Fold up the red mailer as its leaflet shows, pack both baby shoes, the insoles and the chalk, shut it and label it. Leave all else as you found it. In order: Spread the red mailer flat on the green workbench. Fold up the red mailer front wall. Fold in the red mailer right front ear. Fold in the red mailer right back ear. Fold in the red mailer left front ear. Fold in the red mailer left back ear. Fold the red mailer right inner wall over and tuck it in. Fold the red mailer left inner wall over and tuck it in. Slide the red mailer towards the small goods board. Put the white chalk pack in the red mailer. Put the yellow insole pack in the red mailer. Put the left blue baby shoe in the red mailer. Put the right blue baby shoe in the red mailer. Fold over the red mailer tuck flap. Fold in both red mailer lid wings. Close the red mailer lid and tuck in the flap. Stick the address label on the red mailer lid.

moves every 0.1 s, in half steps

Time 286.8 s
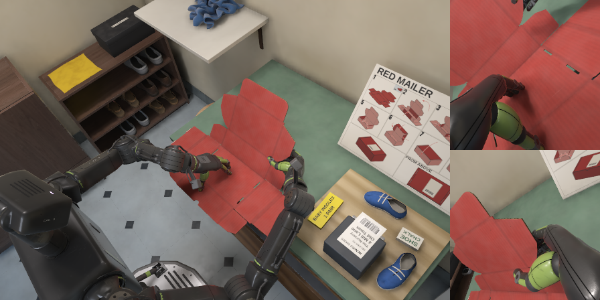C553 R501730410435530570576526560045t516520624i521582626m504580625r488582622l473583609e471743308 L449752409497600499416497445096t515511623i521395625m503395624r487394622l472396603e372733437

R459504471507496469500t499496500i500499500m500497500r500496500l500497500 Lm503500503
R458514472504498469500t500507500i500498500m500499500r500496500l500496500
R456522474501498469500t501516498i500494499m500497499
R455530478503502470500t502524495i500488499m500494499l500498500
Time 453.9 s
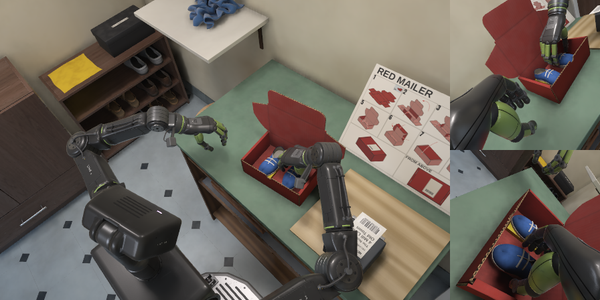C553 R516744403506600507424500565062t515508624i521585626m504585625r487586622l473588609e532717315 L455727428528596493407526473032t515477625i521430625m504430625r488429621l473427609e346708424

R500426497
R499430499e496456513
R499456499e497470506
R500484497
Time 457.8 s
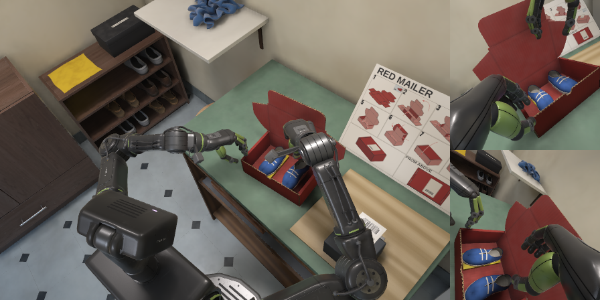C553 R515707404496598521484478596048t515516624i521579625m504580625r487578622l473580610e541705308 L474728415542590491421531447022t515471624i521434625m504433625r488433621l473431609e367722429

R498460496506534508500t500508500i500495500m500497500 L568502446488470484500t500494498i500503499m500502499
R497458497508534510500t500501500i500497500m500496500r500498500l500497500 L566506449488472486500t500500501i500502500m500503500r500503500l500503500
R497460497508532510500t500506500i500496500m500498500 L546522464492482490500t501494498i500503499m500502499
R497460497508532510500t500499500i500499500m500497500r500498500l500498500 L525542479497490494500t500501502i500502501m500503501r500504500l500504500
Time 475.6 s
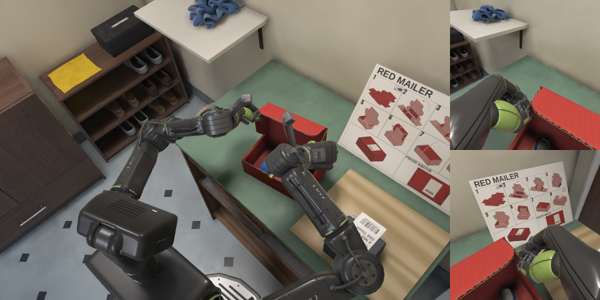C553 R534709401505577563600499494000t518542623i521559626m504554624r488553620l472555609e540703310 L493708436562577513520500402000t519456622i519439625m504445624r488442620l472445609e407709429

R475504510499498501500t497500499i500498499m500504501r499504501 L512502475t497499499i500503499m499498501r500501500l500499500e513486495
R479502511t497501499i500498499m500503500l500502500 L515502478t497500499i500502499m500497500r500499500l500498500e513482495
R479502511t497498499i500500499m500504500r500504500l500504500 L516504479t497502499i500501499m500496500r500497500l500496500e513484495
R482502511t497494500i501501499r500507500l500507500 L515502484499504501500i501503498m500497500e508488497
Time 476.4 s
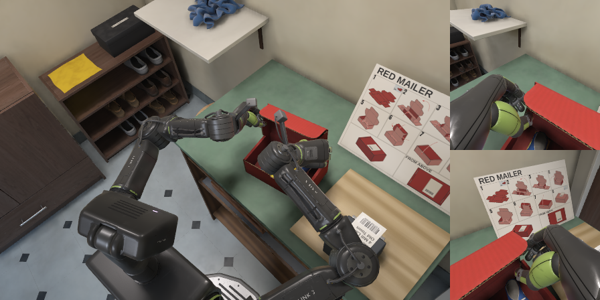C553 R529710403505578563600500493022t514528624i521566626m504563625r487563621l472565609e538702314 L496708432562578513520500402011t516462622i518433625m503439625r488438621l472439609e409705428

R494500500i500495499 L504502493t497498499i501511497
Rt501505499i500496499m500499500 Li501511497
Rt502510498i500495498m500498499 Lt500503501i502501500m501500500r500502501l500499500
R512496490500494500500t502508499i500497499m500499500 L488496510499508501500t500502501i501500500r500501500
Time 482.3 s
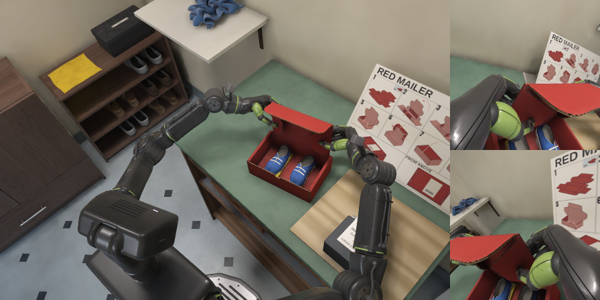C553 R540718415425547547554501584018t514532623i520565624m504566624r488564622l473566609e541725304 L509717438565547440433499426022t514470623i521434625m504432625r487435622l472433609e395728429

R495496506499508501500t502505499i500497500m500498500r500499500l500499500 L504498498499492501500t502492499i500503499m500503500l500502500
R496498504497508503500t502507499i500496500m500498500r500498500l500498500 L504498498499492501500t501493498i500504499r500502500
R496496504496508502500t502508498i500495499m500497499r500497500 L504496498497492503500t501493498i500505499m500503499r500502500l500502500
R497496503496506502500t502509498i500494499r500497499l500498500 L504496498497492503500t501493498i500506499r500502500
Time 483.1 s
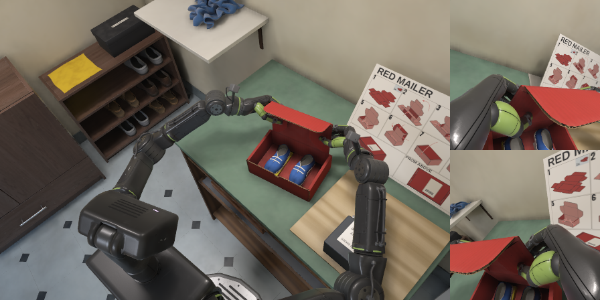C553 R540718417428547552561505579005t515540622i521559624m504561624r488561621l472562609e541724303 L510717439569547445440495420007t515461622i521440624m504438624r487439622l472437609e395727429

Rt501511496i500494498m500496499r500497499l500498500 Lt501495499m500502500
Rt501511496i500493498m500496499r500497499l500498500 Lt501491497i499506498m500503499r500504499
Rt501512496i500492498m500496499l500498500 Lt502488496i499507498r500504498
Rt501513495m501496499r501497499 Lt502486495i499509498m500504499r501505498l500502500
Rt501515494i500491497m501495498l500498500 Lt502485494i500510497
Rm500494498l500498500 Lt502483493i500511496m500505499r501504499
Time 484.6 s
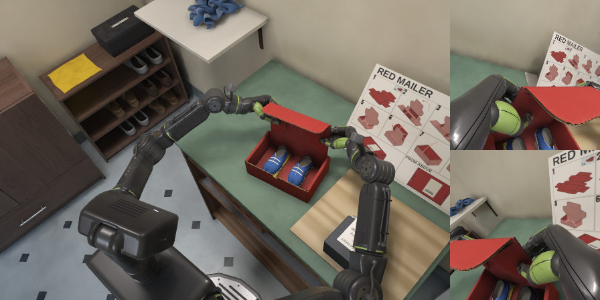C553 R540718415425547547554503584007t515538623i521560625m503560625r488560621l473559609e541724304 L509717439565547440434497425005t515461623i521441625m504441625r487442621l473443610e395728429

R505498491501492499500t500501499i500500499m500501499r500502500l500502500 L489496503501510499500t500502500i500498500m500497500r500496500l500496499
R502498491501492499500t500494500i500505500m500506500r500507500l500510500 L490498502501510499500t500499499i500501499m500500499r500499500l500499500
R502498491501490499500t500490500i500508500m500509500l499511500 L490498502501508499500t500500499i500499500m500498500r500498500l500498500
R504498493501490499500t501488501i500509500m501508501r500506501l500509500 L490498502501508499500t500505500i499495500m500494500r500493500l499492500
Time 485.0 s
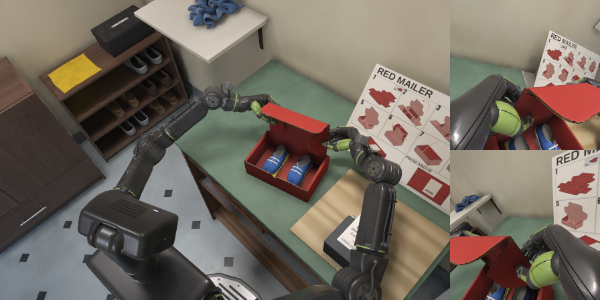C553 R541718413422547542548502587018t514532623i521565625m503566624r488566621l473567610e540724305 L507717440561547437429498430010t515464623i521439625m504439624r487440621l473440609e395728429

R508496491501490499500t501490501i500506501m501505501r500505501l500506500 L489498506503510500500t500513501i500489500m500490501r500490500l499488500
R514498488501488499500r500504501l500504500 L485498511501514501500m500493501r500493500l500491500
R532498477500484497500 L470498524501518501500t500512501m500495501r500494500l500493500
R550498469500480497500t500501501r499499500l500499500 L456498539501520501500t500506500i500502500m500501500r500499500l500499500
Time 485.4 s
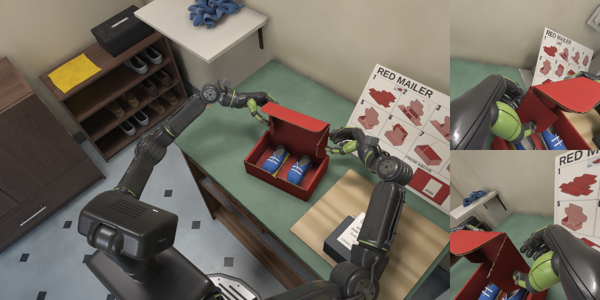C553 R545718410419548534540501592033t515522624i521572626m504571625r488571622l473573610e540722309 L502717443554548431422499438033t515478624i521428625m504430625r487431621l472429609e396727429

R555496466500482497500t500507499i500497499m500499499 L450496546503518500500t500500501m500501500
R551498468500486497500t500503500i500497500m500498500 L454496542501514499500t500496500
R530498479501492499500t500508498i500494499m500497499r500499500 L470496524501508499500t500495500r500501500
R507498490t500498501i500499501m500499501
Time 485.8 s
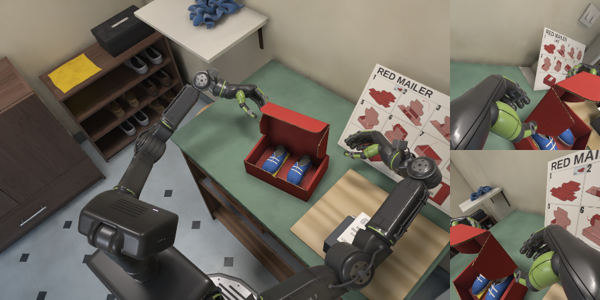C553 R556718404417549526530500595027t515527624i521569625m504569625r487569622l473572610e537712316 L494717451547548426416500446031t515478624i521432625m504431625r487430621l472429609e396725429

Rt500505499i500498499m500499500 L499498499
Rt500496501i500502500m500500501
hold
hold
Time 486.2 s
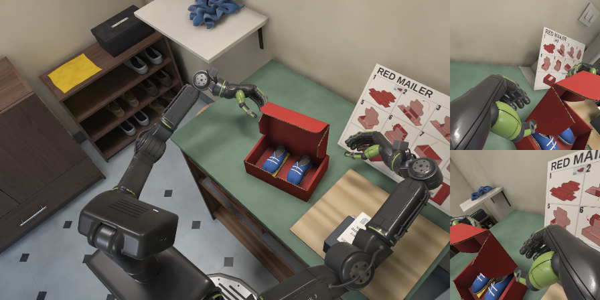C553 R556718403417549526529500596025t515528624i521567625m504568625r487569622l473572610e537712316 L493717451547549426416500446029t515476624i521432625m504431625r487431621l472429609e396725430

R497496497
R496496496
hold
hold
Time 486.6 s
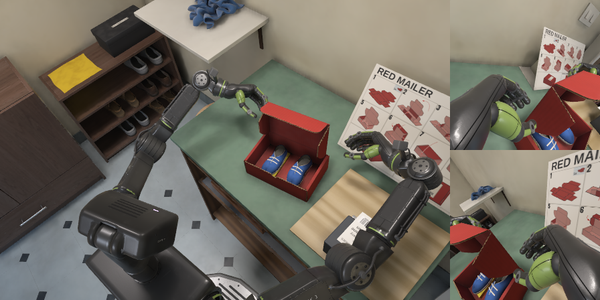C553 R556718403417549526529500596028t515525624i521569625m504568626r487569622l473572610e538713315 L493717451547549426416500446029t515476624i521432625m504431625r487431621l472429609e396725429

hold
R494478495500510492500t500497500i500503500m500503499r500503500l500502500 L502506504504500504500t500497500m500501500r500503500l500503500
R490458491496520483500 L505514513510500509500t501487497i500506499m500504499
R487448485496524480500t500495500i500505500m500505500r500505500l500504500e525498434 L506518514512502511500t500496500i500503500m500505500r500504500l500505500
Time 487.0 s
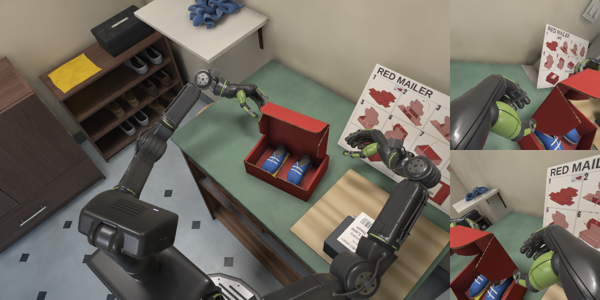C553 R555715403420553529534499594031t515524624i521570625m504570625r487570622l473572610e540715309 L494718452546552427416499446027t515474624i521432625m504432625r487432621l472430609e398724430

R484442485499524477500e520486442 L508520515513502512500t500498500i500503500r500503500
R484440485498526476500t500495500i500505500m500505500r500505500l500505500 L509522517516502512500t499501502i500502501m500504501r500504500l500505500
R482440487498528476500 L508522518516500512500t500499501i500503501m500503500r500504500
R481442491498526476500t500495500i500505500m500505500r500505500l500505500 L508524518513500512500t500497501i500504501m500505500r500504500l500505500
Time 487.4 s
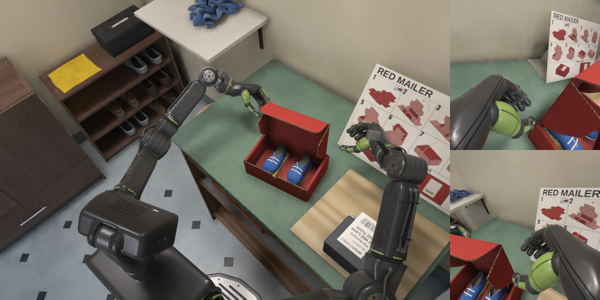C553 R553703401438566542552494585041t515519624i521575625m504575625r487576622l473577610e544710297 L496724456539563433415497447018t515469624i521436625m504437626r487437621l472435609e403719429

R476444497497526473500i500503500 L508524518513502512500t500497500i500503500m500501500r500504500
R468448511496522472500t500495500i500504500m500505500r500505500l500505500 L511524515516502512500t501490497i500506498m500504499r500505500l500505500
R456456527496518469500 L515526511516500512500t500495500i500505500m500504500
R441466549497510468500t500496500i500504500m500504500r500504500l500504500 L528528499512500511500t500496500i500505500m500505500r500505500l500505500
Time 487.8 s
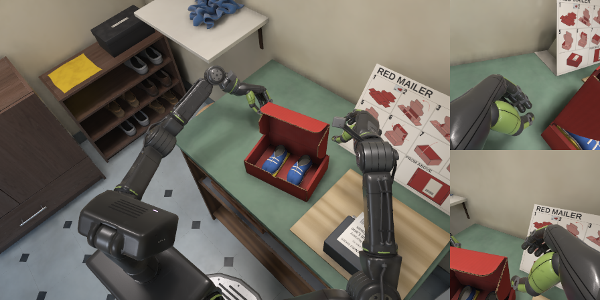C553 R549692402462578550564483575051t515514624i521580625m504580625r487581622l473583610e544702297 L498730460532573440415495448006t516463624i521442625m504441625r487442621l472441609e409716428

R431478567496504466500 L546534480510500509500t499499501m500504500r500505500l500505500
R427486577494500468500t500497500i500503500m500503500r500503500l500502500e470458578 L559534459509500505500t499496500i500506500m500505500r500505500l500505500
R424488580494498468500e462458577 L567530445t500496500m500505500e535514486
R428494570494498471500t500497500i500502500m500502500r500502500l500502500 L552520452500500500500t500496499i500503499m500501500e528508487
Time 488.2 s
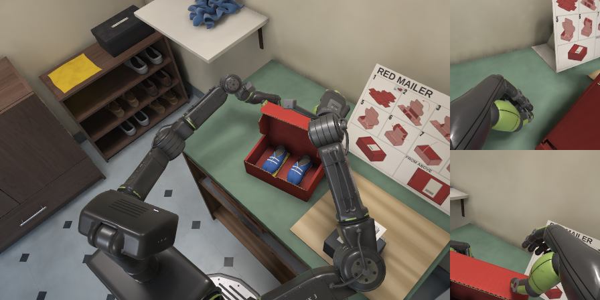C553 R535689417484586548560470574058t515510624i521584625m504584625r487584622l473586610e538693312 L509738455528579445415493448000t515460624i521446626m504447625r487448621l472446609e416717425

R436506552493498475500 L523506475t502484494i499509496m500505498
R450518525494500486500t500499500 Lt503473487i499515493m500507496
R466530496494500497500l499501499 Lt502480492i499512495m500506497
R479538475494500503500t500501500i500499500m500499500r500499500l500498500 Lt502491497i499507497m500502499
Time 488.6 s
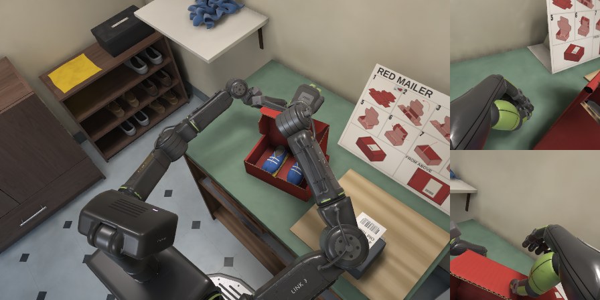C553 R523691427497590543554465576061t515509624i521585625m504585625r487586622l473588610e533691320 L514740451528578445415493448000t514454623i522448626m504450625r487449621l472447609e418718424

R483538468493500505500l500498500 Lt501501500i499503499m501500500
R480540468493500505500t500503500i500498500r500497500l500499499 L500498497i500503499
R479540470493500505500t500508500i500495500m500498500l499501499 Lt500499499
R479540470494498503500t500517499i500490500m500495500r500496500l499500498 Lt500498499m500501500
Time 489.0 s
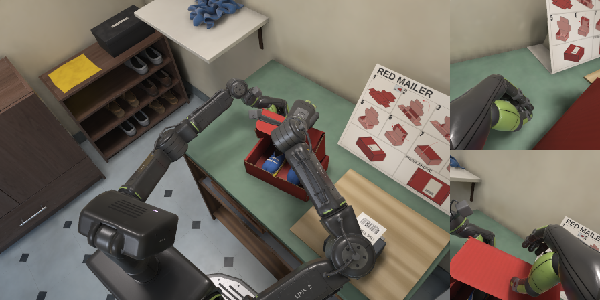C553 R518701419493592538556471578055t516514624i521583625m504584625r487583622l474582611e536695316 L514740451528578445415493448000t515457624i521447626m505450625r487449621l472447609e418718424

R480542471496498502500t501527495i500485499m500491499e513518480
R483540474500500503500t501523494i500485498m500490498r500495500l499497498e512518481
R483534477506498503500t500509498i500491499m500495500r500493500l499494499e514524475
R485530478510496504500t499500500i499493499m500495500r500489500l500490500
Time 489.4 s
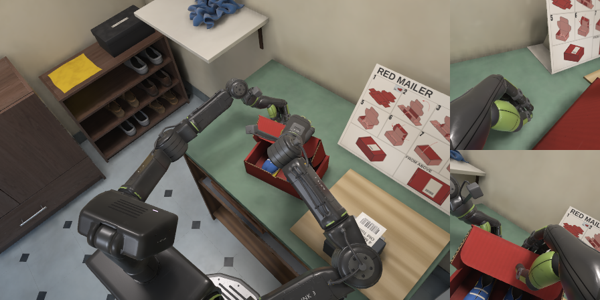C553 R514709414492592539556472578024t517534621i521573625m504574624r487578622l473579609e539699311 L514740451528578445415493448000t515457623i521448626m504450625r487449621l472447609e418718424

R488526478513496504500t499495502m500497501r500490500l500491500
R491520483511498502500t499494502i500498500l500494500
Rt499494502i500501501r500499500
Rt499496501m500501500r500498499
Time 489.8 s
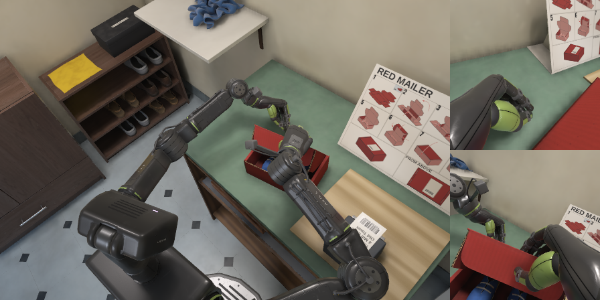C553 R512713411489588546555467577028t516528623i521570625m504572625r487570622l473570609e541704306 L514740450528578445415493448000t515457623i521448626m504450625r487449621l472447609e418718424

Rt499496500
Rt499497500r500499500
R499502499i500501500 L515498484
R497504497504498498500t499499501 L544502461
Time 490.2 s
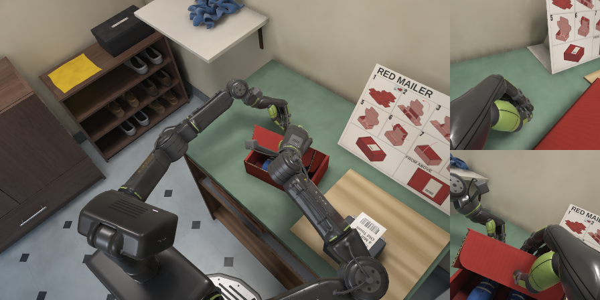C553 R512713411489588546555467577033t516524623i521571625m504573625r487571622l473570609e541704306 L514740450528578445415493447000t515457623i521448626m504450625r487449621l472447609e418718424

R498504496507498498500t499499501 L551504447
R498504496507500498500 L533502449
R496504496507500498500 L510500460t500497499
R496506496507498498500t499500500 L494500468
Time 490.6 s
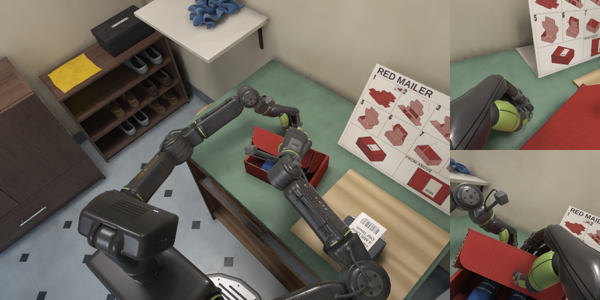C553 R511714410490586549554463576035t516522624i521572625m504573625r487571622l473570609e542706305 L523741440528579445415493448000t515457623i521448626m504450625r487449621l472447609e421720422

R494514492513498495500 L489500476
R489524485522498491500
R486534479531496487500
R486538477535494486500
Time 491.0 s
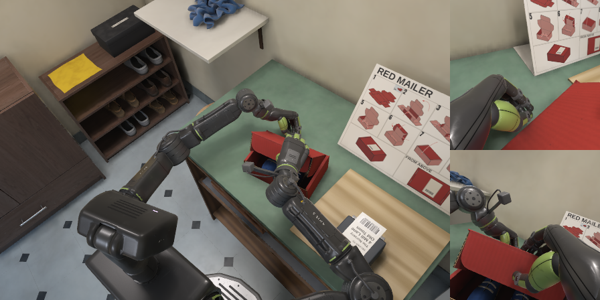C553 R509718407494578562549448570036t516521624i521572625m504573625r487571622l473570609e544715299 L521741436528578445415493447000t515457623i521448626m504450625r487449621l472447609e419722423

R488540478535494486500
R489540482535494486500
R489538485528492493500e490562461
R491532486517490502500r501500499l500502500 L499498499
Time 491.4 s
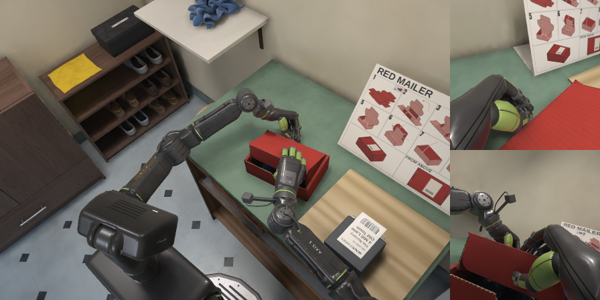C553 R507725404497563578540430558036t516521625i521572625m504573625r487572622l473570609e542730289 L522741436528578445415493448000t515457623i521448626m504450625r487449621l472447609e419722423

R494524489505490510500t499500500i500501500r501501499l500505500
R494514492491494513500r500501499l500505500
R493508493483502509500t499498500i500504500m500503501r500503500l500506500
R491504495482508499500m500504501r500503500
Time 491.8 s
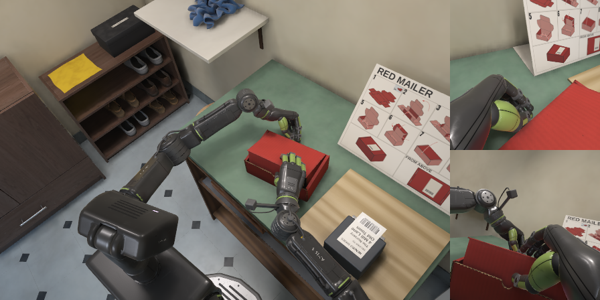C553 R505730401489564576543434561041t516518625i521573625m504574625r487576622l473576609e543730286 L522741436528578445415493448000t515457623i521448626m504450625r487449621l472447609e419722423

R490502493481510494500t499496499i500505500m500506500r500505500l500505500
R490500493481512494500t500497500m500505500
R488502492481512494500t500495500i500505500m500506499r500504500l500505500
R488502492483512492500m500504499
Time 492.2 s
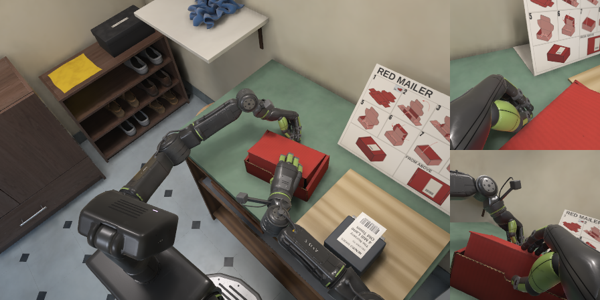C553 R504731399498574567545441566052t515514625i521579625m504583626r487584622l473582609e543725293 L522741436528578445415493448000t515457623i521448626m504450625r487449621l472447609e419722423

R490502493483512492500t500495500i500506500m500505499r500503499l500503500
R490504493481512494500l500503500
R488512492482510499500t500496500i500504500m500503500r500502500l500504500e496482531
R490524491482506505500t500498500i500503500e498490517
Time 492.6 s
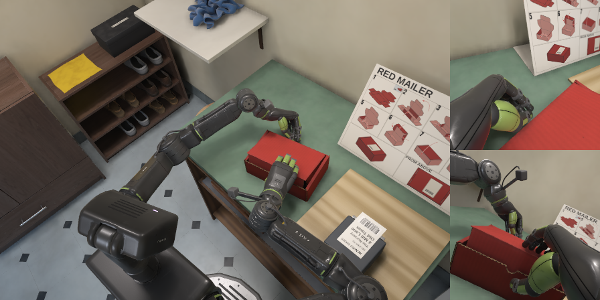C553 R502733397506582556549448570063t515509625i521585625m504589625r487589621l473587609e542722300 L522741436528578445415493448000t515457623i521448626m504450625r487449621l472447609e419722423

R494532492485502508500i500501500r501499500e499502504
R497534494488500508500m499498501r501497500e499512499
R498526496492500506500i500499500m499497501r500496500e500508497
R497512497m499496500
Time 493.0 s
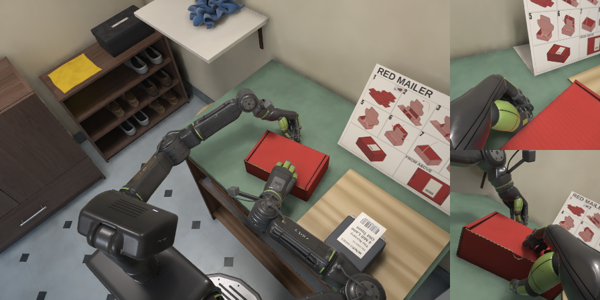C553 R501739396503587549552457574065t515508625i521586625m504590625r488589621l473588609e542722301 L522741436528578445415493448000t515457623i521448626m504450625r487449621l472447609e419722423

Rm500495500r500496500
Rm500493500 Lt501496500i499504499
R499496499m500492500r500495501
R499478499m500492500r499495501
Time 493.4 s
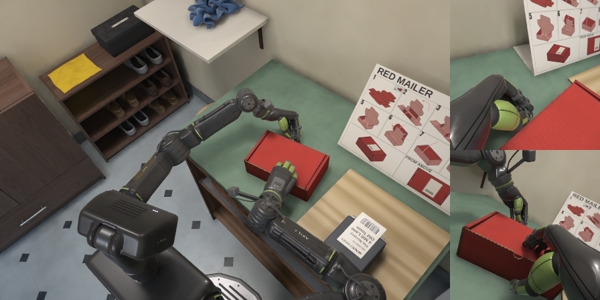C553 R501739396503587549552457574064t515508625i521586625m504589625r488587621l473588609e542722301 L522741436528578445415493448000t515457624i521448626m504450625r487449621l472447609e419722423

R499456499m500492500r499496500 Lt500497499i500503499
R499434499m500499500r499500500
R496442499m500502500r500502500
R496470499m500504500
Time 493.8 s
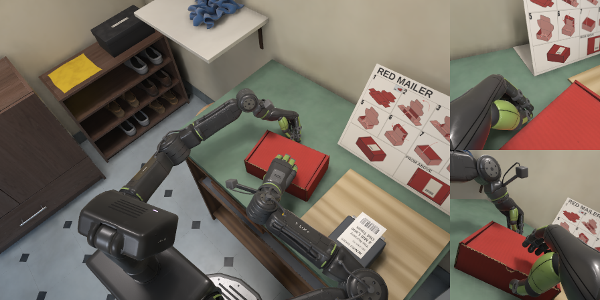C553 R501729396502588548552458574061t515508625i521586625m504583625r487585622l473588609e542716303 L522741436528578445415493448000t515457624i521448626m504450625r487449621l472447609e419722423

hold
hold
hold
hold
hold
L499496499
hold
hold
hold
Li500503499
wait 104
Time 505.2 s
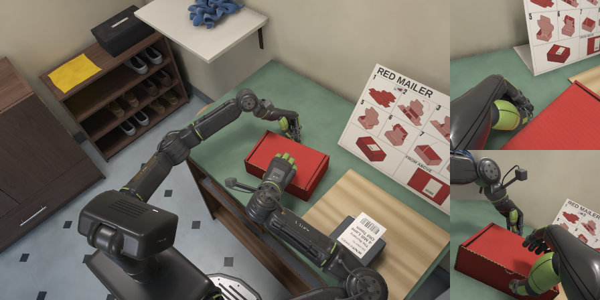C553 R501728396502588548552458574062t515508625i521586625m504586625r487586622l473588609e542716303 L522741436528578445415493448000t515457624i522448626m504450625r487449621l472447609e419722423

R525486485488502508500t500502500i500498500m500498500r500499500l500498500 L491462516
R548472471474506517500t500506500i500497500r500497500l500496500e513458465 L482430532503502500500
R556466462470508518500t500503500i500497500m500497500 L476430529510512498500
R555466461470506518500t501509500i500495500m500497500r500496500l499497500 L473452521515522498500
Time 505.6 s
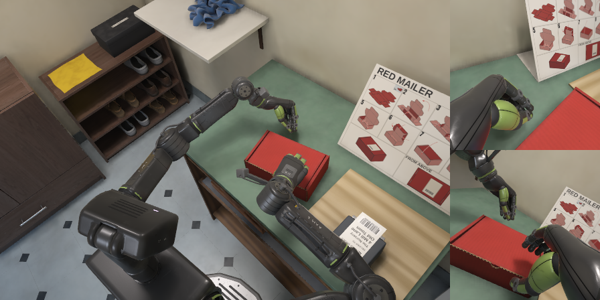C553 R509724390495594534558475577056t515512625i521583625m504584625r487583622l473584609e544709298 L518730442526580446413495451000t515457624i522448626m504450625r487449621l472447609e420715423

R555468464468506520500t500501500i500497500m500497500 L472468513517528499500
R554468465468508520500t500509499i500495500m500497500r500496500l500497500 L473476508518528498500
R554468465470508518500t500499500i500498500m500497500l500498500 L472480507518528498500
R549472467471506517500t500508499i500496500 L472480507518526498500
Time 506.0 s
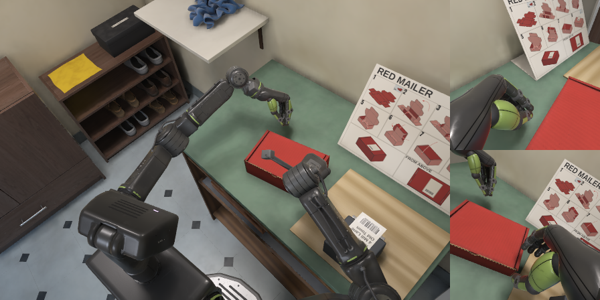C553 R520718383483598515564499577047t515518624i521579625m504580625r487580622l473582609e545703294 L513726444518586452406501467000t515457624i522448626m504450625r487449621l472447609e421710423

R530482479482502511500t500497500i501500500 L473480505518526498500
R510492492494500503500i500501500 L473482505517528499500
L472480507517528499500
L473482505517524499500
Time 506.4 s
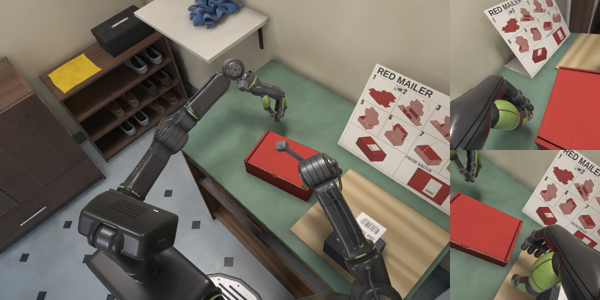C553 R525715379477597504565512575047t515516624i521578625m504579625r487579622l472581609e544701294 L507722447509592463401506491000t515457624i522448626m504450625r487449621l472447609e421705423

L482488502510514498500
hold
hold
hold
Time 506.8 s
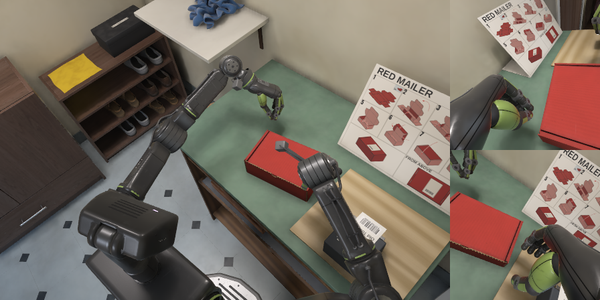C553 R525715379477597504565512575048t515516624i521579625m504579625r487579622l472581609e544701294 L504721447508594466400507497000t515457624i522448626m504450625r487449621l472447609e421704423

hold
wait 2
R497492497 L499492499e503486500
R499478499e500478500 L499478499e501474499
R499462499e500462500 L497460497e501462499
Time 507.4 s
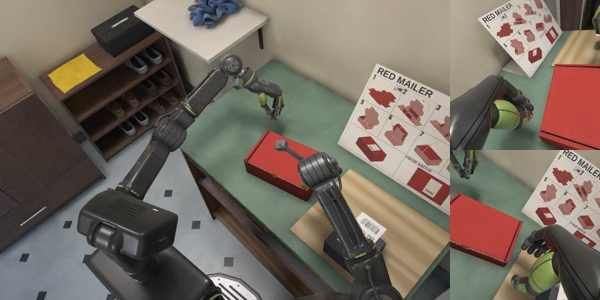C553 R525714379477597504565512575048t515516624i521579625m504579625r487579622l472581609e544699294 L505720447507594466400507497000t515457624i522448626m504450625r487449621l472447609e421701423

R497450500e499458504 L497450497e506456497
R499452499e499460504 L497452500e507456495
R499460499e500464503 L499460499e506460497
R499466499e500466500 L497466497e503466500
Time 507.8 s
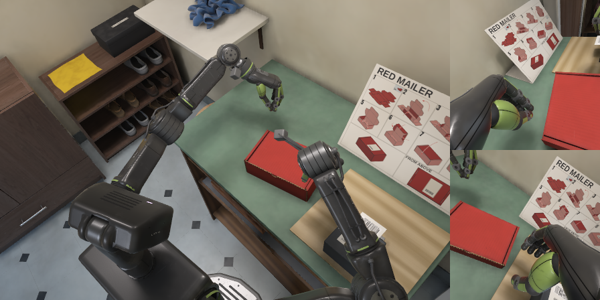C553 R525704379477597504565512575048t515516624i521579625m504579625r487579622l472581609e544690294 L505709447507594466400507497000t515457624i522448626m504450625r487449621l472447609e421692423

R497466500e500468503 L497466497e501468499
R499468499e500472503 L497468497e503468500
R499468499e501470501 L497468497e503468500
R499474499e501470499 L499474499e500470500
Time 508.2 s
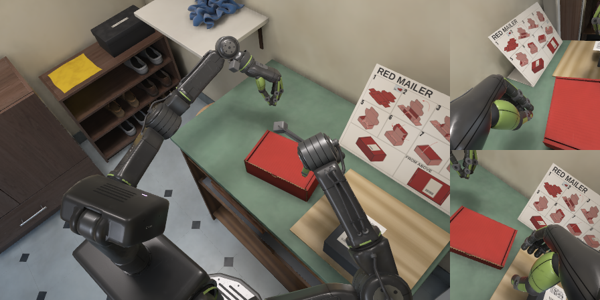C553 R525697379477597504565512575048t515516624i521579625m504579625r487579622l472581609e544683294 L505702447507594466400507497000t515457624i522448626m504450625r487449621l472447609e421685423

Re501482499 Le500484500
hold
R497498497
hold
